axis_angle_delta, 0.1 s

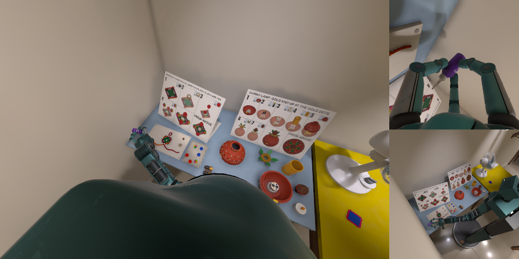R 282 515 843, 39 89 -23, -16 32 93, 27, tips 0 -23 153, 16 10 151, -21 12 153. Base. Camera 91 34 1487, 48 27 -84, 48 -87 0

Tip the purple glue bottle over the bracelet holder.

position: -0.6 0.8 -0.2; rotation: -0.60 -0.71 0.37 15.0; gripper: 1.2; thumb: 0.0 0.3 -0.1; index: 0.0 0.0 0.0; middle: 0.7 -0.1 -0.2
base: 0.0 0.0 0.0
